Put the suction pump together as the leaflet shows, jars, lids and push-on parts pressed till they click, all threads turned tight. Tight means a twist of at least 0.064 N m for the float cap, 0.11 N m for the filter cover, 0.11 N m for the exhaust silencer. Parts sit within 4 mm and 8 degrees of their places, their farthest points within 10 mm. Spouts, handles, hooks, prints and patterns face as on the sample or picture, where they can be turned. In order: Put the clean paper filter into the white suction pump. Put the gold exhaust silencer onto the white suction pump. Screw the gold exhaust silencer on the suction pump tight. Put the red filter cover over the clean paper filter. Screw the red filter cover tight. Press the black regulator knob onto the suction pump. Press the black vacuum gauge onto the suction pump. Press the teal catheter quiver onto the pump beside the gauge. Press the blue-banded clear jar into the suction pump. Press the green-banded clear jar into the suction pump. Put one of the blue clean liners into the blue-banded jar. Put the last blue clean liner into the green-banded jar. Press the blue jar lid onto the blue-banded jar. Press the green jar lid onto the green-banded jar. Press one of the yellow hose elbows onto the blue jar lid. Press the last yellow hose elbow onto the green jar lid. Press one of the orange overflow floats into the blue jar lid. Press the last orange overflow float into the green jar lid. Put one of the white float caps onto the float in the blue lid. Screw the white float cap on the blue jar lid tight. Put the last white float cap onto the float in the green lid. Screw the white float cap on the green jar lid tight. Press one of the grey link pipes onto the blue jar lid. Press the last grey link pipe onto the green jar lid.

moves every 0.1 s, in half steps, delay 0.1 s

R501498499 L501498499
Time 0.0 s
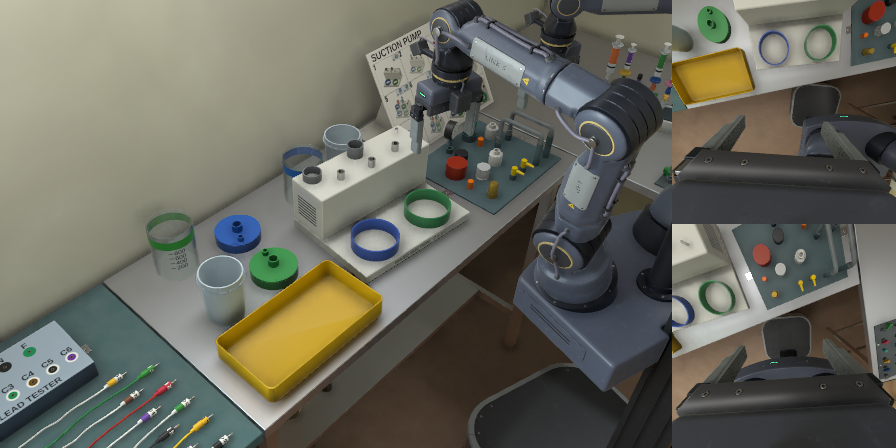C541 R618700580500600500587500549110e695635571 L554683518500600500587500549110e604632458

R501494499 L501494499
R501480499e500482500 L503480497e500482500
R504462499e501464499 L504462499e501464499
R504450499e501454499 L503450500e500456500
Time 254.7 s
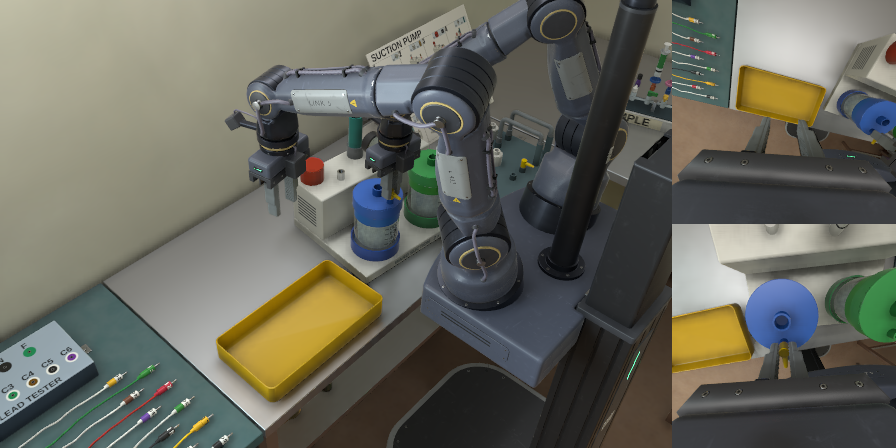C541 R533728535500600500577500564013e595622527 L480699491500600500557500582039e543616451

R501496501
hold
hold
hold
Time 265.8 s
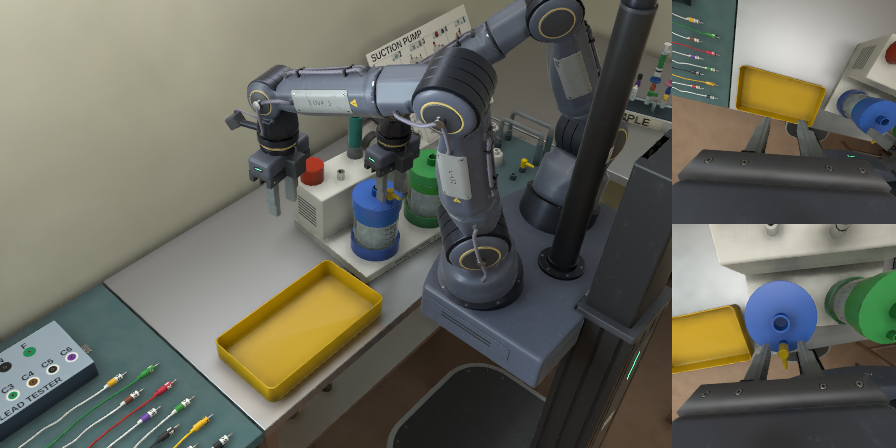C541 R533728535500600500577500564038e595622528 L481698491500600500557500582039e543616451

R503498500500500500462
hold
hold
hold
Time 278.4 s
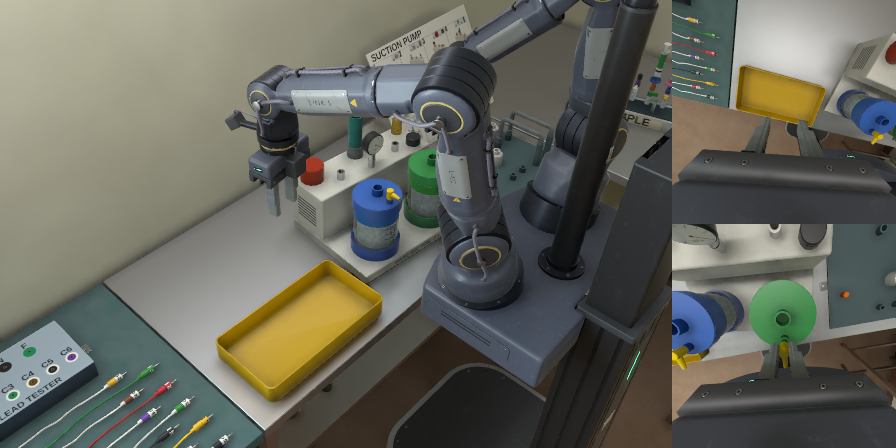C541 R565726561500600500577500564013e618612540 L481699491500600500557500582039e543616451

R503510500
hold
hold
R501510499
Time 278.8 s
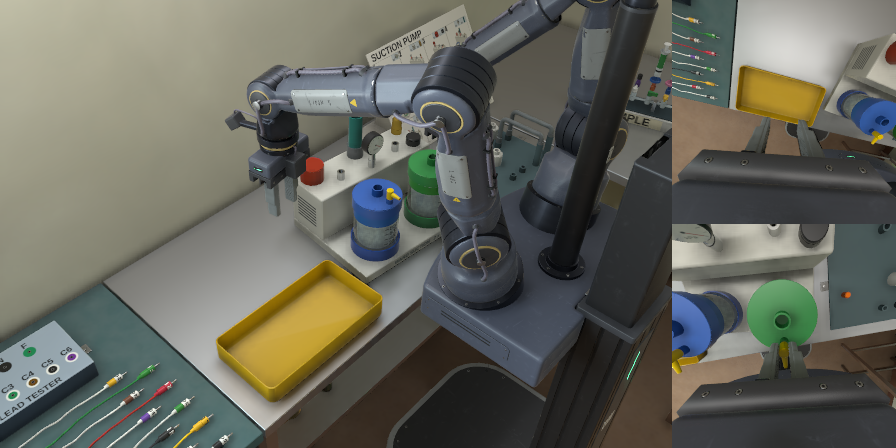C541 R565727562500600500577500564013e616613540 L481699491500600500557500582039e543616451

R500522500
R500526500
R500532503
hold
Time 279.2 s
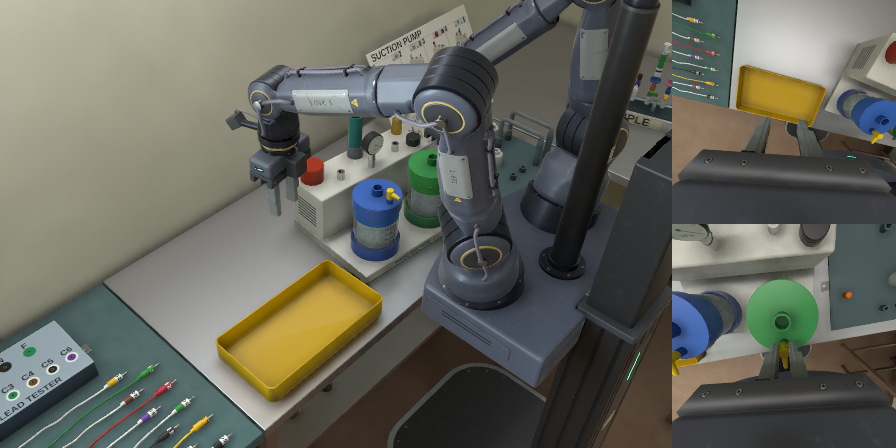C541 R565729562500600500577500564014e614613540 L481698490500600500557500582039e543616451

R501528501
hold
hold
R501510499
R501498499
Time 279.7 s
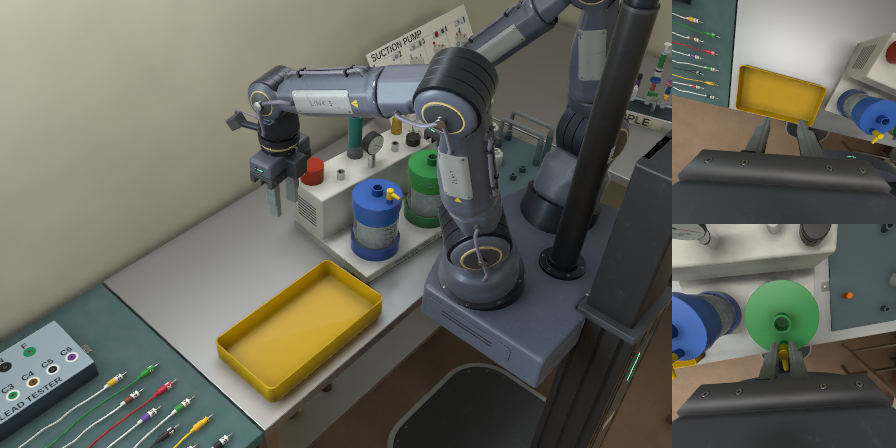C541 R565730562500600501577500564013e614613540 L481699491500600500557500582039e543616451

R503496500
hold
R500496500
hold
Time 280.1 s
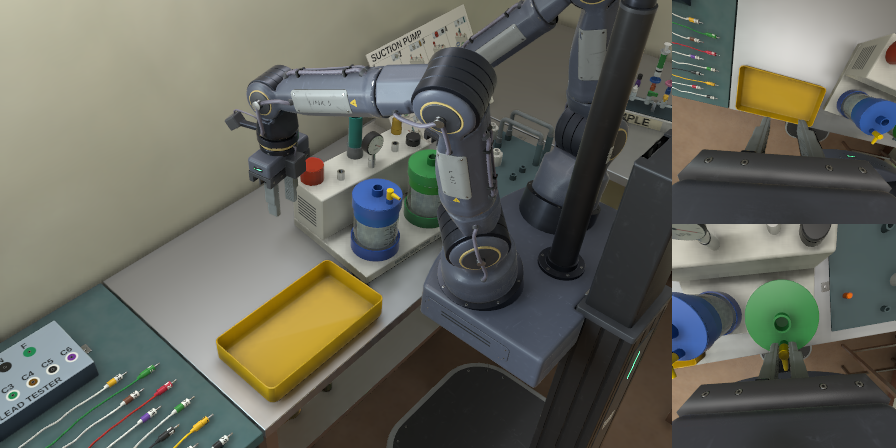C541 R565729562500600500577500564013e614613540 L480698491500600500557500582039e543616451

hold
R500496500500502500515
hold
hold
hold
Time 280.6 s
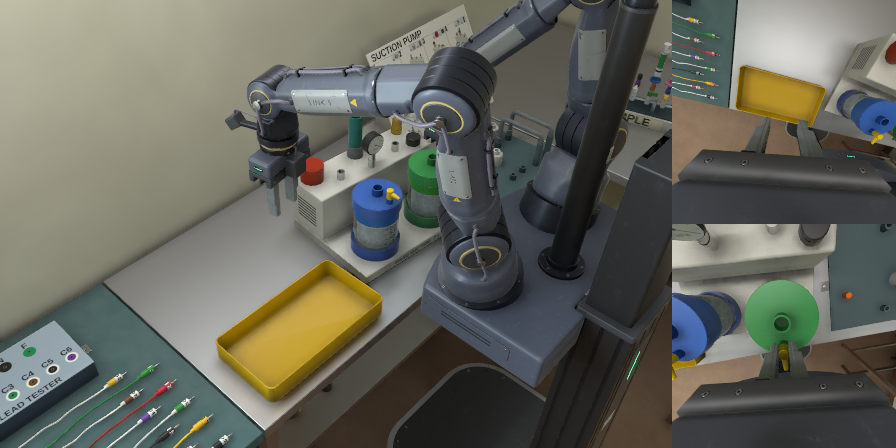C541 R565729562500600501577500564014e614613540 L481698491500600500557500582039e543616451

hold
hold
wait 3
R503480500
R503458500
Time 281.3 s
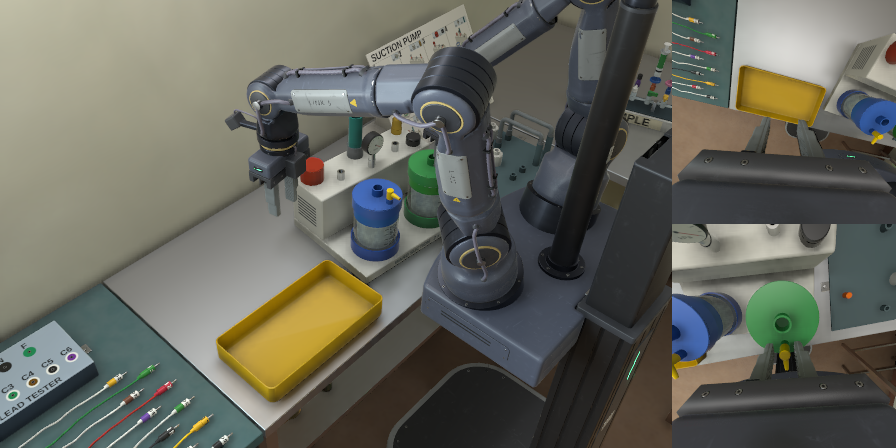C541 R565729562500600500577500564028e616613540 L480699491501600500557500582039e543616451

R504450501
R507454504
R515468519500498500500
R528486538
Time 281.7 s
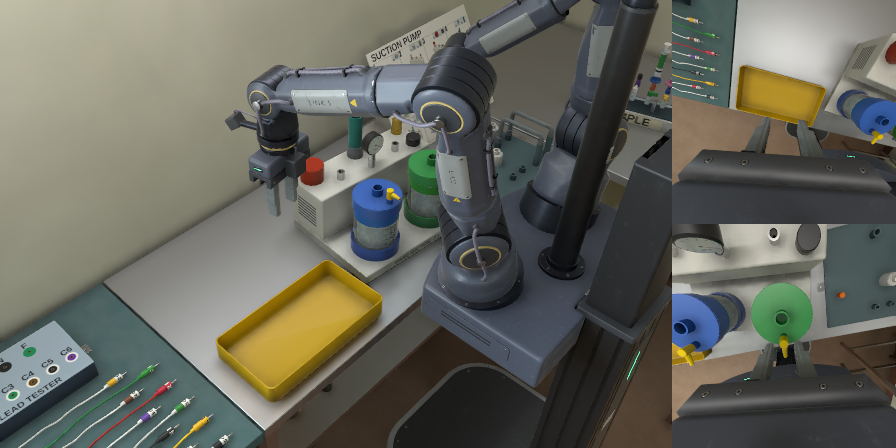C541 R566719563500600500577500564028e625611543 L481699491501600500557500582039e543616451

R545504561e521498527
R556518579
R557532583
R557544583500498500500
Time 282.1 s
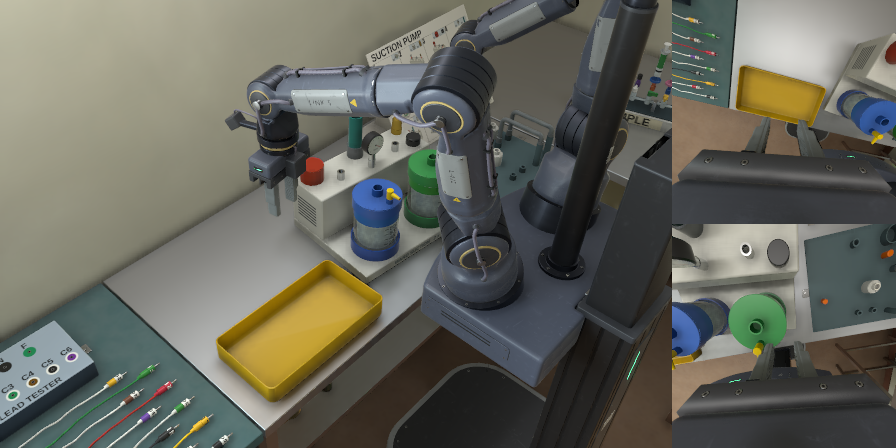C541 R575721577500600500576500564028e628611550 L481699491500600500557500582039e543616451

R553554576
R551566569
R543580560
R534588549
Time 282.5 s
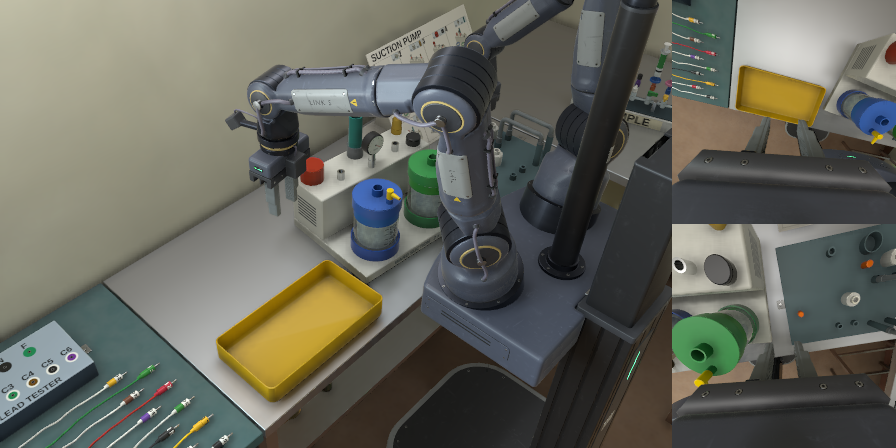C541 R586734593500600500576500565028e618614561 L481699491500600500557500582039e543616451

R526598534
R518602522
R512594511
R504580504
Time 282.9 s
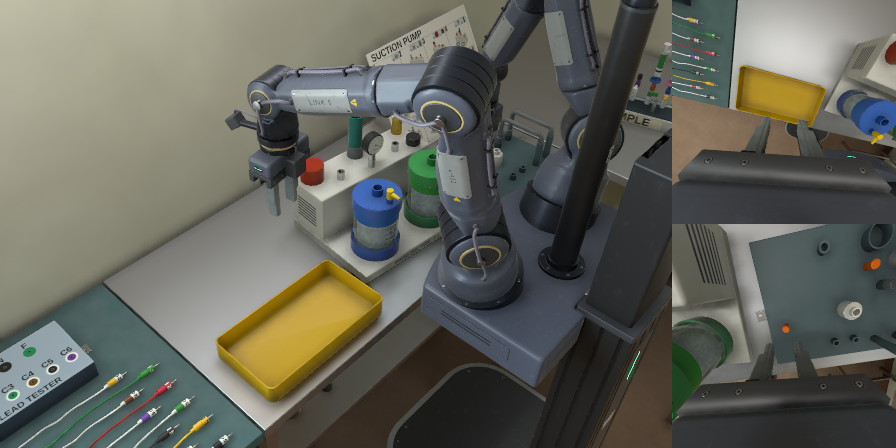C541 R590756600500600500576500565028e603625578 L480699491500600500557500582039e543616451

R503558500
R503540500
R501516499
R501504499
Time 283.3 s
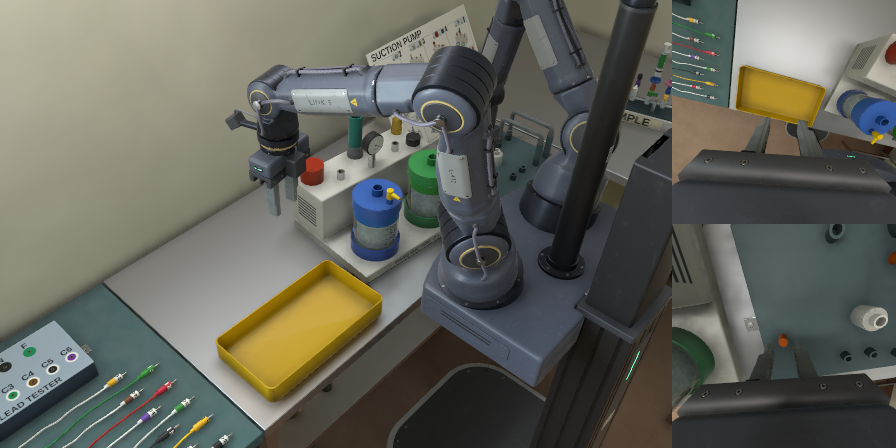C541 R591767600500600500576500565028e598632586 L481699491500600500557500582039e543616451

hold
hold
hold
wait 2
R501510499
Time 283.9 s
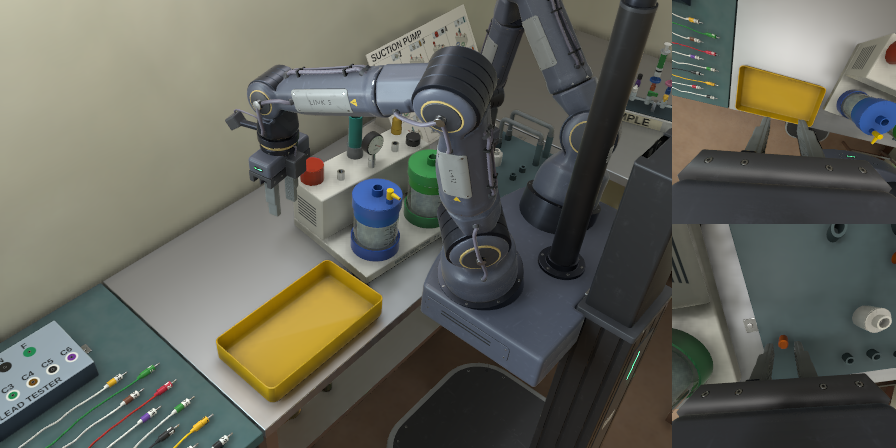C541 R591767600500600500576500565028e598632586 L481699491500600500557500582039e543616451

R501522499
R501524499
R501518499
R501510499
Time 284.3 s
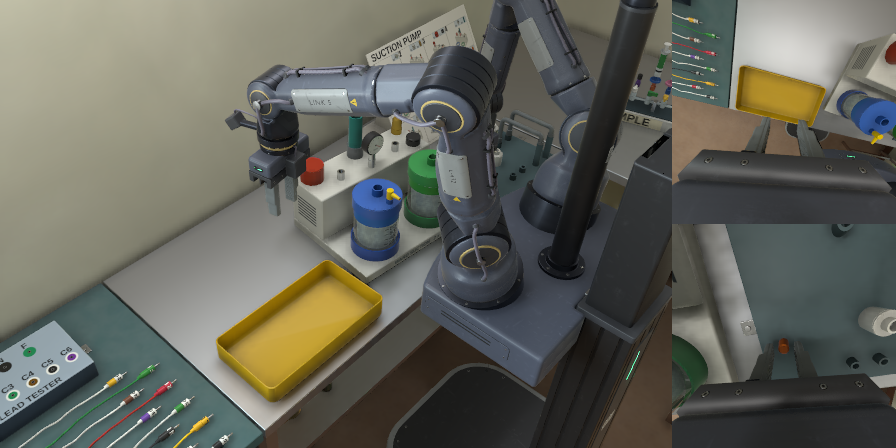C541 R591772600500600500576500565028e596636590 L481699491500600500557500582039e543616451

hold
hold
R503498500500498500497
hold
R501500499
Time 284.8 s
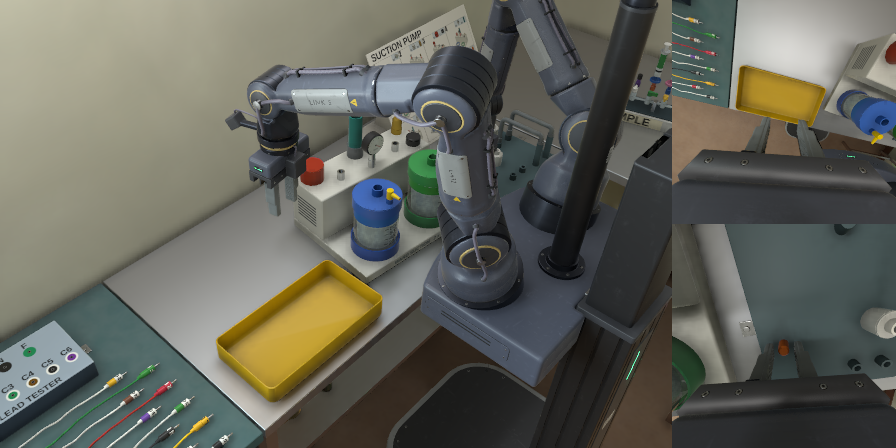C541 R591772600500600500575500566025e596636590 L481699491500600500557500582039e543616451

R501500499500502500497
hold
R501498499500500500497
hold
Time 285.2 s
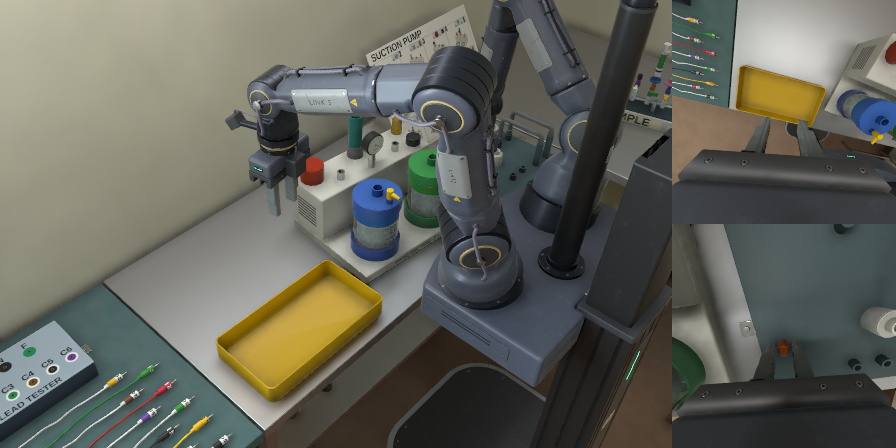C541 R591772600500600500576500565019e596636590 L481699491500600500557500582039e543616451

R503500500500500500497
hold
R500500500501500501497
R500498500
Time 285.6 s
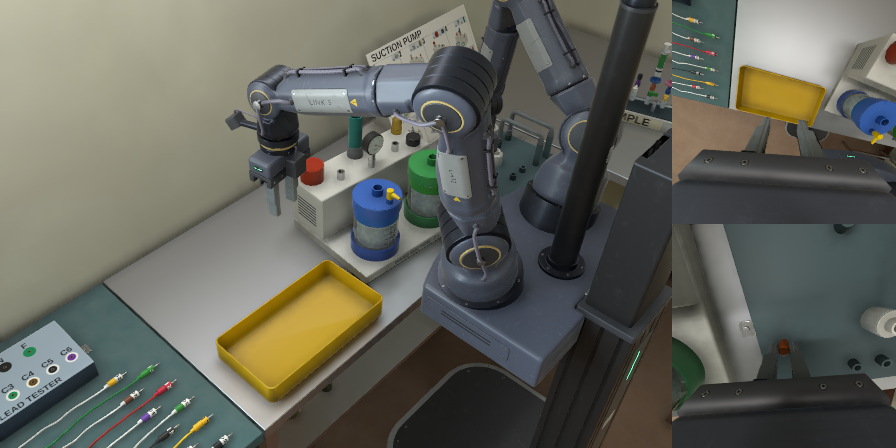C541 R591772600500600500576500565015e596636590 L481699491500600500557500582039e543616451

hold
hold
hold
R501482499
R501462499
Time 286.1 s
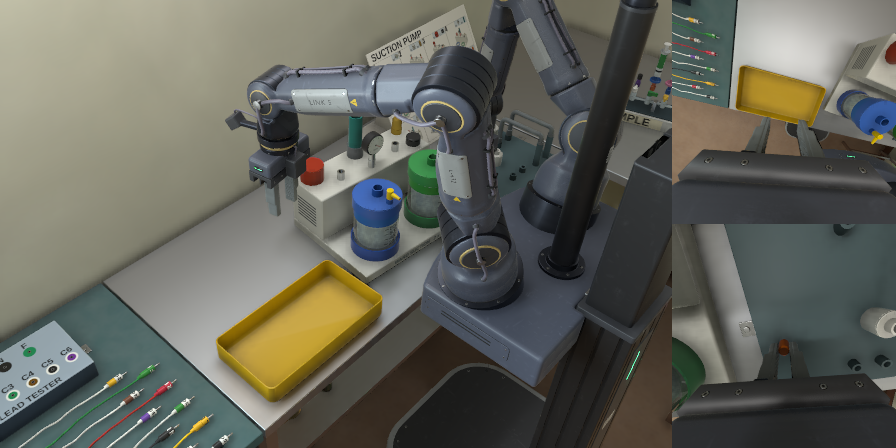C541 R591771600500600500576500565015e596635589 L481699491500600500557500582039e543616451

R501438499
R501418499
R497402495
R492396491
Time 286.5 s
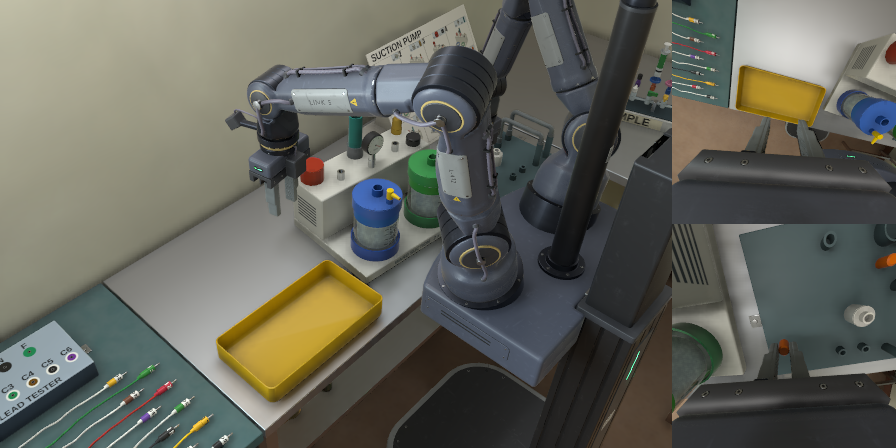C541 R590754600499600501576500565015e605622575 L481699491500600500557500582039e543616451

R483398483
R474398475e560462417
R461408463
R449418452
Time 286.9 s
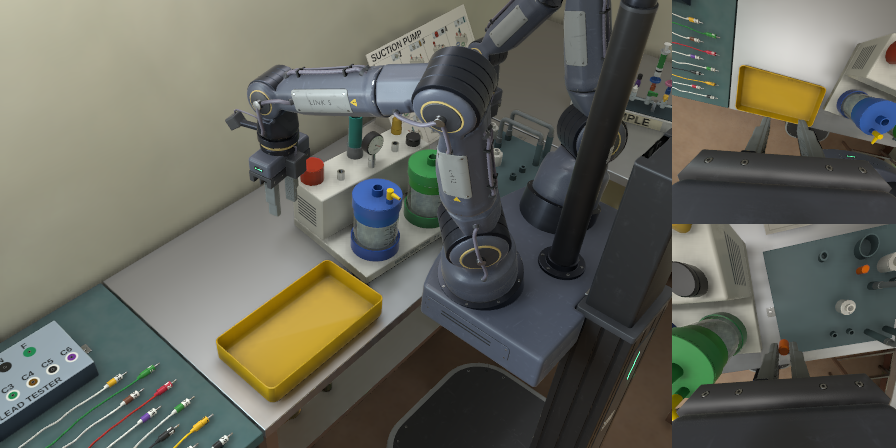C541 R584733594499600500576500565015e619614558 L481699491500600500557500582039e543616451

R440432444
R433444437
R428456433
R426466429
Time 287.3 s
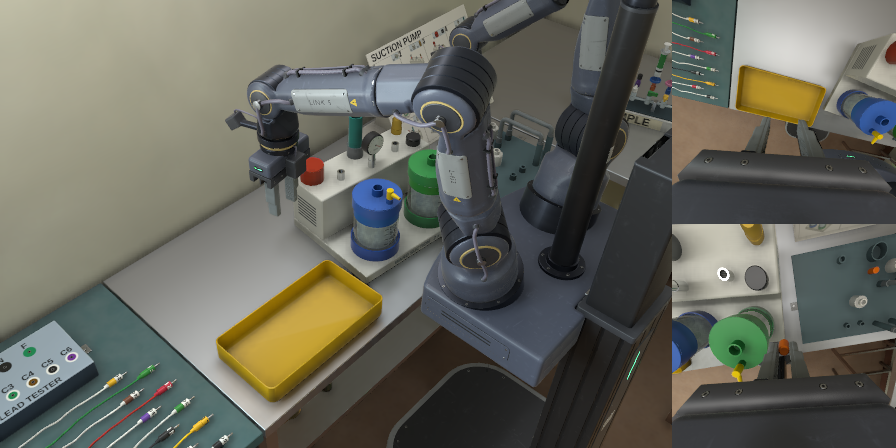C541 R570720581500600501576500565015e621612548 L481699491500600500557500582039e543616451

R426476429
R425482428e456510456
R423488427e450514453
R423492427499500501500e448516456
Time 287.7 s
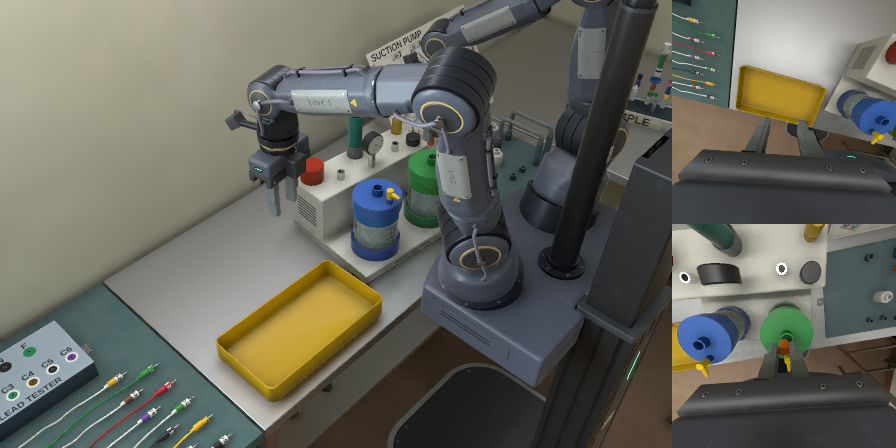C541 R553716565500600501576499565015e612614539 L481699491500600500557500582039e543616451

R424498429
R422502428
R428506431499502501500
R435510437
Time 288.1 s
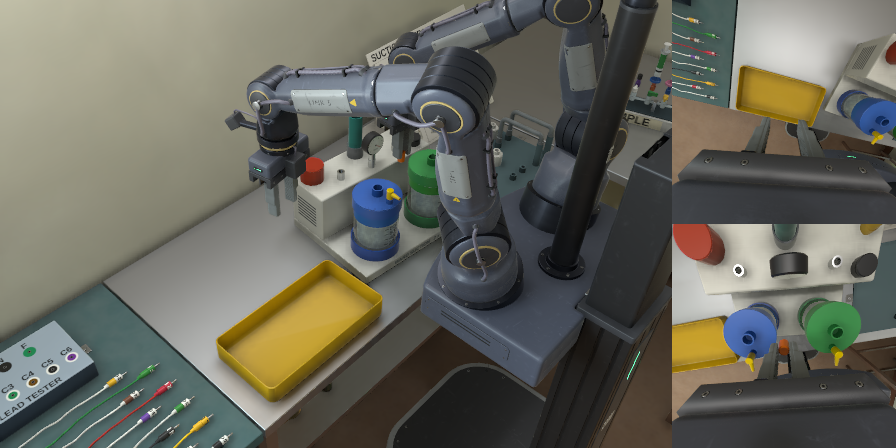C541 R536717550500600500576500565015e601619530 L480699491500600500557500582039e543616451

R449514452
R464518465
R483522483
R497522495
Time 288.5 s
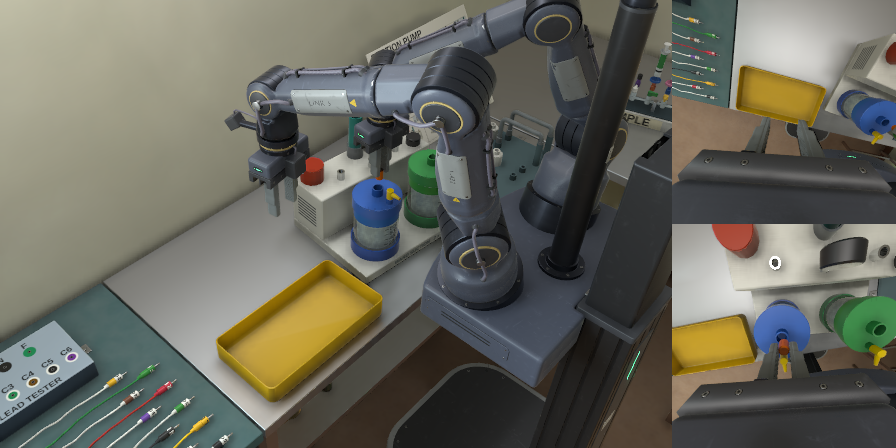C541 R527721542500600500577500564015e593623526 L480699491500600500557500582039e543616451

R503512500
R503502500500500500500
hold
hold
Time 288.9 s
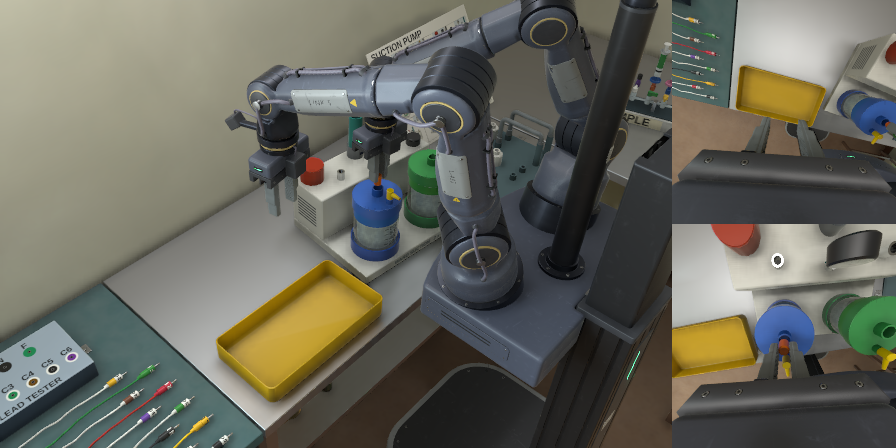C541 R527722541500600500577500564015e592624526 L480699491500600500557500582039e543616451

R504500501
hold
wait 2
R503512500
R503526500
